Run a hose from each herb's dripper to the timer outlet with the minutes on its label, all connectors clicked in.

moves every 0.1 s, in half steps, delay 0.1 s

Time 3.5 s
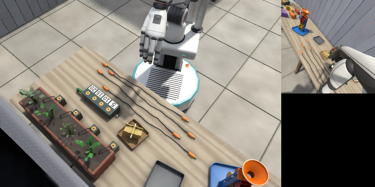C557 R525696443500600500473500404136t521485675i530648677m506649678r482650673l460647646e574635569

hold
Ri499500500m500498500
Ri497500500m500473498r500485502l500497502
Ri494500500m501437479r501441491l502469509
Ri493500499m502422446r502416458l509424494
Rm503443439r503428424l511413455
Rm502476455r501466433l506444432
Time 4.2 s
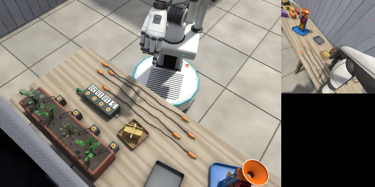C557 R525696443500600500473501404100t521484675i523644678m507567629r484563632l468571640e574635569

Rm501495482r501493464l502483451
R500500500m500498491r501500491l501500480
Rm500500494r501500497l501502494
Rm500500495 B503504500
Rl500501496 B509515500
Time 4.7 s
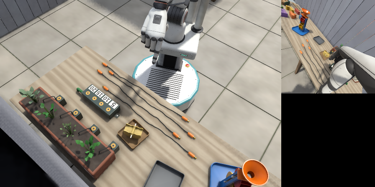C557 R525696443500600500473500404097t521484675i522643678m508562606r486557594l470555587e574635568

B517528500
B524540500
B528546500
B528545500
B525540500
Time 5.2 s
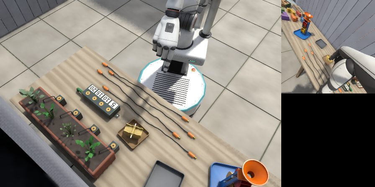C557 R542696425500600500473500404097t521484675i522643678m508562606r486557594l469555585e591635551

B519530500
B511518500
hold
hold
hold
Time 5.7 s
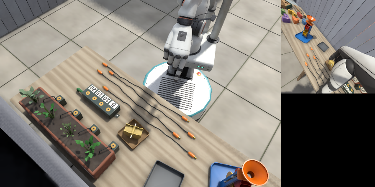C557 R548696417500600501473501404097t521484675i522643678m508562606r486557594l470555585e597635543

hold
hold
hold
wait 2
R500494500
R500484500e500484500
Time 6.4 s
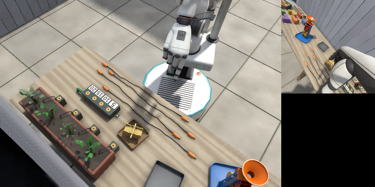C557 R549696417500600501473501404097t521484675i522643678m508562606r486557594l470555585e597635543

R498472501e500468500
R499462502e500460500
R501452502e500458500
R500446500e500458500
R498452501e499458498
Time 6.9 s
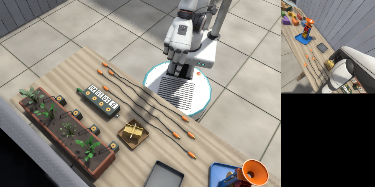C557 R549686417500600500473500404097t521484675i522643678m508562606r486557594l470555585e597625543

R498458501e500458500
R500460500e500458500
R500460500e500460500
R498458501e500460500
R498460501e500460500
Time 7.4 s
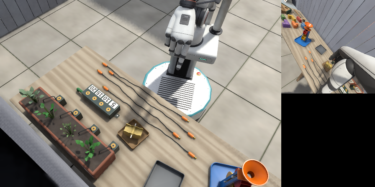C557 R549674417500600501473501404097t521484675i522643678m508562606r486557594l470555585e597614543

R500460500e500460500
R500460500e500460500
R501458502e500460500
R499460502e500460500
R498460501e500460500
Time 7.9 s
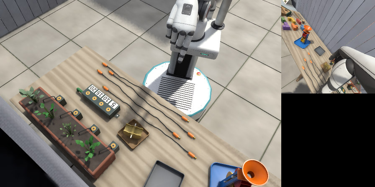C557 R549663417500600501473501404097t521484675i522643678m508562606r486557594l470555585e597603543

R500458500e500458500
R500458500e500458500
R500464500e500460500
R498474501e500462500
R499488502e500476500
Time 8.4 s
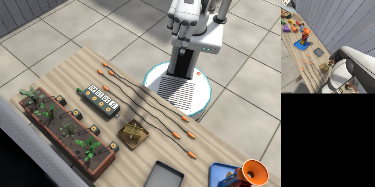C557 R549653417500600500473500404097t521484675i522643678m508562606r486557594l470555585e597591543

hold
R500498500
hold
hold
hold
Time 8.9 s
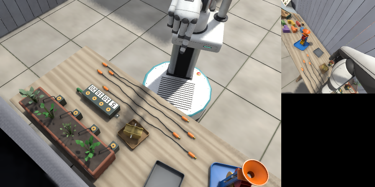C557 R548652417500600500473501404097t521484675i522643678m508562606r486557594l470555585e597590543

R484512509t500505501i499496500
R465528517t500511501i499491500
R446546527502506499500t500513501i500492500
R433558533504514501500t500513500i500494498
R427562535503516503500t500512500i500493499
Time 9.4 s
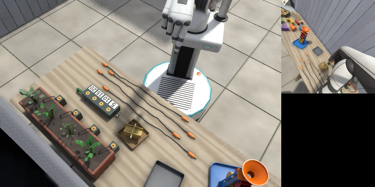C557 R542658421500600501472501404082t522495677i521633679m508562606r486557594l470555585e599590542

R425562536504516505500t500513500i500490500
R423562536502516508500t500513500i500488500
R425562536502516508500t500512500i500488500
R428562537500516508500t500510499i500489497
R428562537501514510500t500509495i500488489
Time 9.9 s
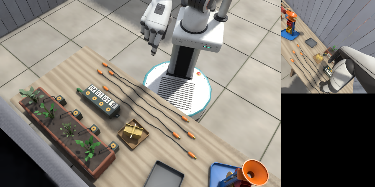C557 R519677431498600504456502410053t522515677i521617678m508562606r486557594l470555585e599589534

R428562537502512512500t500510488i501488482
R425564536504512513500t501509484i502489482
R425564536504512513500t500504490i502490489
R427564535502512514500t501504490i502491496
R428564537502512514500t501509493i500497499
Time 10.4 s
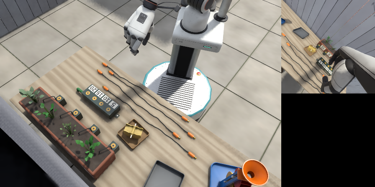C557 R499694440490599506446500416030t522529661i524598657m509562606r486557594l470555585e592587525

R428562537505512515500t500502498
R427564535507510515500t500507498i501494497m500500498r500501498l501501498
R427564535505510515500t500498499i500498500m501500500r500501500l501500500
R427562535505508515500t501502498i500498501m500500501
R427562535507508515500t501502499m500500501r500500501
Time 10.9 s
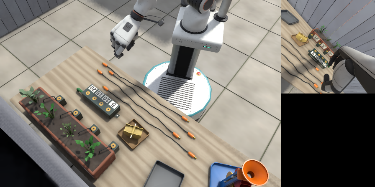C557 R479711450480597512438497422021t523535655i524593656m509562605r486557593l470556584e577588515

R425564536507508515500t501507498i501496498l500500499
R427564535507508515500t502515495i503486494m500500496r500500496l500501497
R429568534509506514500t500501500i500499500m500501500r500499500l500500499
R435570533508506512500t500498502i499505502m500500501r500500501l500500501
R438578530507506510500
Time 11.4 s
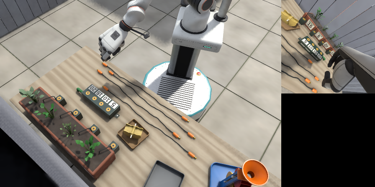C557 R459729459472594520433496426010t524544653i526587654m509562604r486557592l470556583e556594506

R446582523509504510500
R455588518511502507500
R464590513508500506500
R468598512507500502500
R474592510506502500500
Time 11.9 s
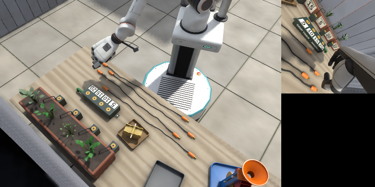C557 R445753466469591528431499428017t524540655i524594656m509562605r486557594l469556585e534608497

R483568507
R492538502
R496518499
R498510499
R500504500
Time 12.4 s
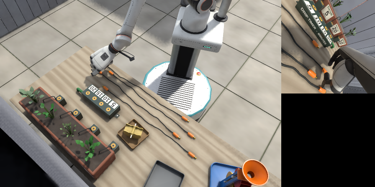C557 R442767468469590531430501428017t524540655i524594656m509562605r486557594l469556585e526616495

hold
hold
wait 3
R502496501
hold
hold
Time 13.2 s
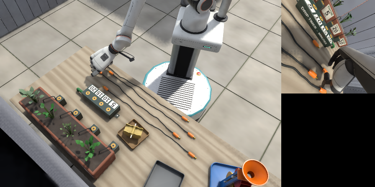C557 R441768467469590531430500428017t524540655i524594656m509562605r486557594l469556585e526616495

hold
R501500502
R499504502
R497508503
R497508505
R497508505
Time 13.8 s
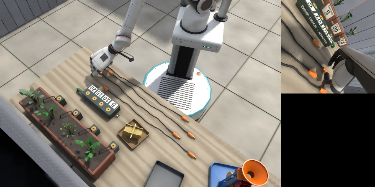C557 R441769468469590531430501428017t524540655i524594656m509562605r486557594l469556585e524618495

R495506506
R495506506500498500500
R497506503
R501510502
R502510501
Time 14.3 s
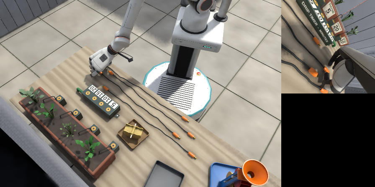C557 R439772469469590531431501428017t524540655i524594656m509562605r486557594l469556585e523619495

R502510501
R502508499
R502508499
R502498501
hold
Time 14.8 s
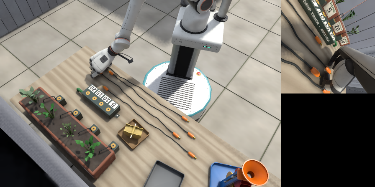C557 R439774469469590530431500428017t524540655i524593656m509562605r486557594l469556585e522621494

hold
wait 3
R503500497t500505500i500498501
R505500496t500507500i500495501
R505502496i500495500
Ri501494500
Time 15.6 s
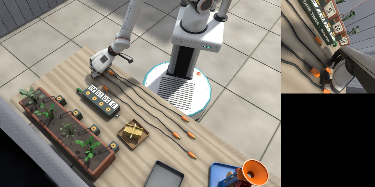C557 R440774468468590530431500428010t524545655i524591657m509562605r486557594l469556585e522621494

R504506501i501494500
R505506503500500500500
Rt500502500i500495500
R506508505t500503500i500495500
hold
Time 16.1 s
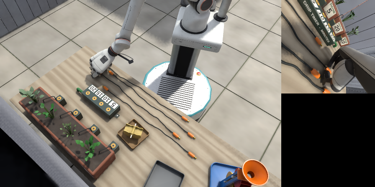C557 R440774468468590530431500428005t524547655i525585656m509562605r486557594l469556585e522621494

R506510505t501504500i501495501
Rt501499500
Rt501499499i500499500
Rt501502498i500498498m500500498r500500498l501500498
Rm500499495r500500496l501501496
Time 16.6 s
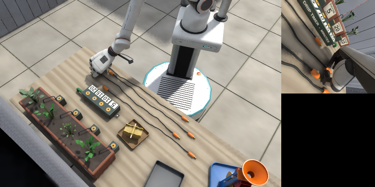C557 R439774468468590530431499428003t524548654i526582656m509562605r486557594l469556585e522621494

Rt500504499i500497499r500500496
Rm500500495r500500496l501501496
Rm500500495r500500496l501501497
Rr500500496l500501497
Rm500500496r500501496l500501497
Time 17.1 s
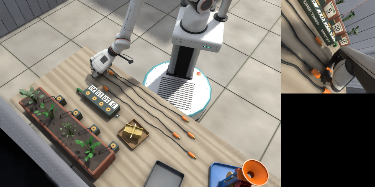C557 R439774468468590530431500428001t524550654i526582655m509561597r486557587l470557579e522621494

Rm500501496r500501496l500501497
Rt501503499i501496499l500501497
R505506503t501508497i501491497m500501499r499502498l500500499
Rt502514494i502486494m500501499l500500499
Rt502514494i503486494m500501498r499502498l500500498
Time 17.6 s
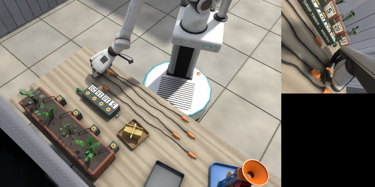C557 R439774468468590530431500428001t524550654i526582655m509562593r486559583l469558575e522621494

Rt502515494m500501497r500501497l500501498
Ri503486493r500501497
Rt502515493m500501498r500501498
R507500502i502485493l501500499
R507494502
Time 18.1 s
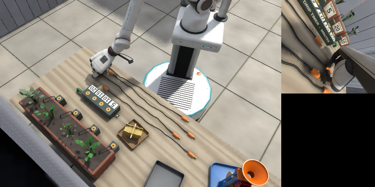C557 R439774468468590530431500428001t524551654i527582656m509564590r486560580l469559573e522621494

R505484503
R501476502t502511495i501489494m500500499r500501499
R501474502t501506497i500493497l500501499
R502476501i500494497
R500482500
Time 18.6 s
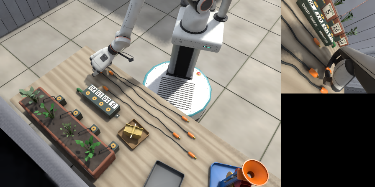C557 R440770468468590530431500428001t524550654i526581656m509564589r486561579l469559572e524618495

R500488500l501500501
hold
hold
hold
R500476494498502501500t501509496i502491495m500500501l500499500
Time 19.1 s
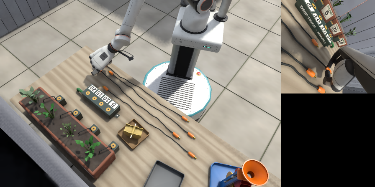C557 R440767468469590530431500428001t524550654i526581656m509564588r486561579l469560572e525616495

R498452486494504500500t501510496i502490495
R494426481484508496500t501512495i502489494
R494416479473514494500t502510496i502490495
R492416480469518493500t502513494i502488493
R492428481469518493500t502515493i503485492
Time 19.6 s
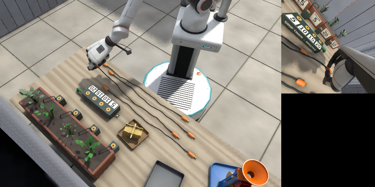C557 R438750463474595517424491436001t524550654i526581656m509564589r486561579l468559572e534607500

R490438476467516494500t502518491i503483490
R489446472467518494500t502517492i503484491m500500499
R488456468467518494500t502518491
R488462462467518494500t502515493i503486492
R487472458467518494500t502518491i503483490
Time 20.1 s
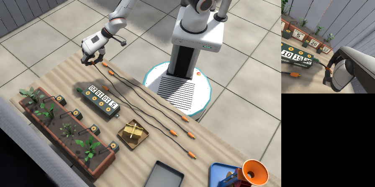C557 R435736453481598491414479454001t524550654i526581656m509564588r486561579l468559572e538603503

R487478456467516495500t503520490i504481489
R487488456467516495500t503522488i505479487
R489494457467518494500t503523487i505478486
R488498455467518494500t503525487i505477486
R487498456467518495500
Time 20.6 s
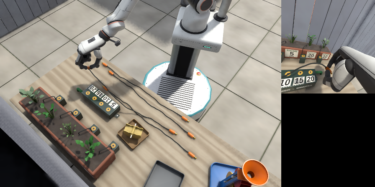C557 R432733439483592464406474477001t524550654i526581656m509564588r486561579l468559572e535606500

R488502454467518495500
R488502454467518495500
R488500455467518495500
R488502454467518495500
R488502454467518495500
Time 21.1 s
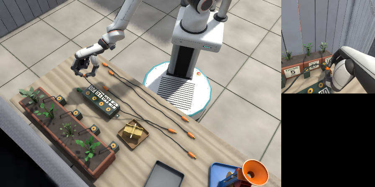C557 R427733425480578441403476501001t524551655i526581656m509564588r486561579l468559572e530613494

R489502451467516495500
R489502449467516495500
R487502445467518494500t503523488i505478487
R486502441467518494500i505477486
R485504438467518495500t503524487i505476485
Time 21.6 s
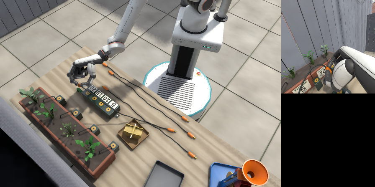C557 R423733409474559423404486523001t524551655i526581657m509564588r486561579l468559572e526622485

R484514434469518495500
R484524427469518495500
R484546427476514497500
R486562435485510498500
R491556457491506499500
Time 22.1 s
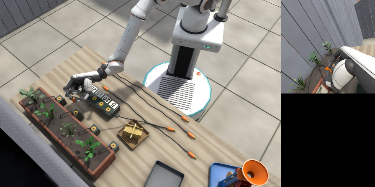C557 R418741391466541416407497537001t524551655i526581657m509564588r486561579l468559572e523635474

R497534482
R501518496
R501512498t503523488i504478486
Rt502519491i503482489m500501499r499501499l501501499
Rt502514493i502486492m500501498r499501498l500501498
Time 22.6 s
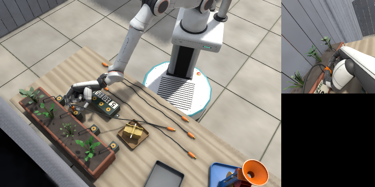C557 R417749386464539415408499538001t524551655i526581657m509564588r486561579l468559572e520647469

Rt502511495i502488494l500501499
Rm500499500r500500499
Rm500499501r500500501l501499501
hold
hold
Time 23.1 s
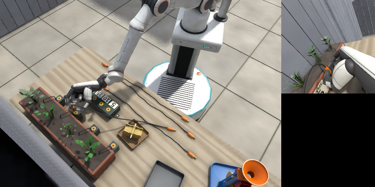C557 R417749386464540415408499538001t524550655i526581657m509564588r485562579l468559571e520647469

hold
R502510499
R501520498
R502516499t501513494i502487493m500500501l501500501
R502504499t501511495i502489494
hold
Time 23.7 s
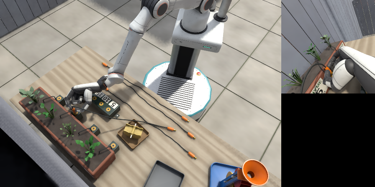C557 R417752386464540415408499538001t524550655i526581657m509564588r485562579l468559572e520650468

hold
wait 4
R501496504
hold
R502496501
hold
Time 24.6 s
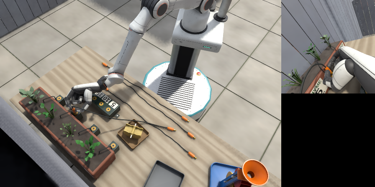C557 R416752386464540415408499538001t524550655i526581657m509564588r485562579l468559572e520649468

hold
R502500501
R500502500
R500502500
R502502501
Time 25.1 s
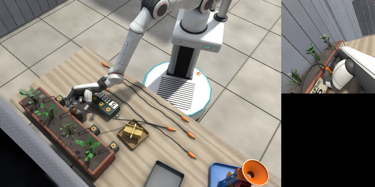C557 R416753386464540415408499538001t524550655i526581657m509564588r485562579l468559572e520650468

R502502501
R502504501t501512494i502487492
R500504500i503488493
R500504500
R502506501t501515493i503485492
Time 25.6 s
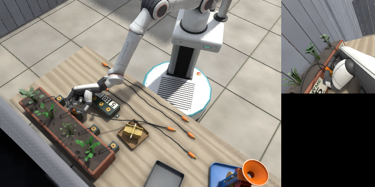C557 R416754385464540415408499538001t525550655i527581656m509564588r485562579l468559572e519651468

R502508501t501518492i503483491
R501512502t501520490i503481489
R501498502t501523488i502479487
Rt501525487i500479486
hold
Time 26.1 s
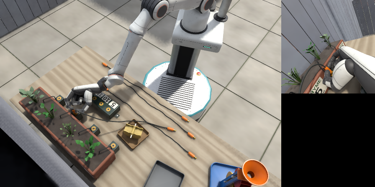C557 R416754385464540415408499538000t525550655i527580656m509564588r485562579l468559572e520651468

hold
hold
hold
R503496503
R503492503
R503492503
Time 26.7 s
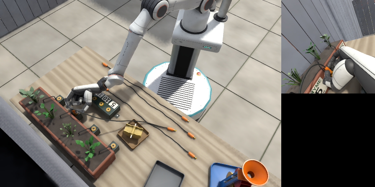C557 R416753385464540415408499538000t525550655i527580656m509564588r485562579l468559572e520651468

R501492504t503523488i504479486
Rt502519490i503483489m500501499r500500499l500501499
Rt501515493i502487492m500501498r500501498l500501498
Rt501511495i502490494l500501499
Rm500499500r500500499l501500500
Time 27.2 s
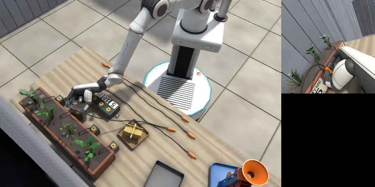C557 R416753386464540415408499538001t524550655i526580656m509565587r486562578l468560571e520650468

Rm500499501r500499501l501499501
hold
R502496499
R499496496
R498496494
